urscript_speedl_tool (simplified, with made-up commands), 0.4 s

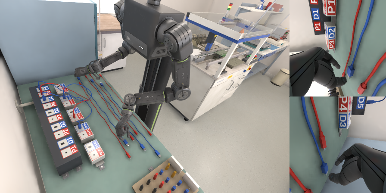R -377 705 973, -45 67 59, -79 0 -61, 13, tips 13 22 105, 13 57 105, 5 37 62, -8 34 55, -18 33 50. L 24 705 476, 47 67 -58, 78 0 63, 13, tips 13 -22 104, 13 -57 105, 6 -37 62, -8 -34 55, -18 -33 50. Base. Camera 743, 12 64 76, 98 -18 0

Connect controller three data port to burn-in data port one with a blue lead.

right: speedl(in_tool([0.039, 0.001, 0.035, -0.04, 0.00, -0.03]), a=5)
right: rq_move(215)
right: set_thumb([0.000, 0.000, 0.000])
right: set_index([0.000, 0.000, 0.000])
right: set_middle([0.000, 0.000, 0.000])
right: set_ring([0.000, 0.000, 0.000])
right: set_little([0.000, 0.000, 0.000])
left: speedl(in_tool([0.037, -0.002, 0.033, 0.00, 0.00, 0.00]), a=5)
left: rq_move(215)
left: set_thumb([0.000, 0.000, 0.000])
left: set_index([0.000, 0.000, 0.000])
left: set_middle([0.000, 0.000, 0.000])
left: set_ring([0.000, 0.000, 0.000])
left: set_little([0.000, 0.000, 0.000])
set_base([0.000, 0.000, 0.000])
